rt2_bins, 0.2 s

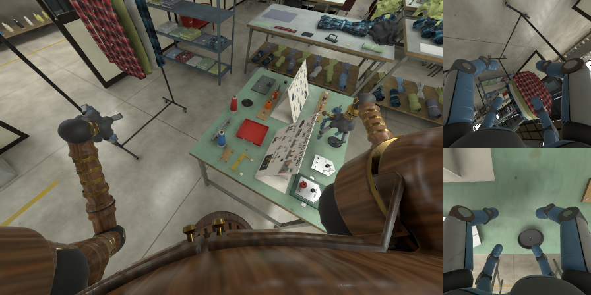R 524 -813 86, 0 0 -100, 3 -100 0, 112, tips 0 -66 179, 65 0 179, 0 65 179, -65 0 179. L 678 451 317, 72 26 -64, -40 92 -6, 112, tips 0 66 179, 66 0 179, 0 -66 179, -66 0 179. Base. Head -11 58. Camera 102 -16 872, 51 -10 -85, -20 -98 0

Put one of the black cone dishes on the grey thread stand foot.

0 125 119 130 128 128 128 109 128 128 128 128 128 128 128 128 128 128 128 128 128 128 128 128 128 128 109 128 128 128 128 128 128 128 128 128 128 128 128 128 128 128 128 128
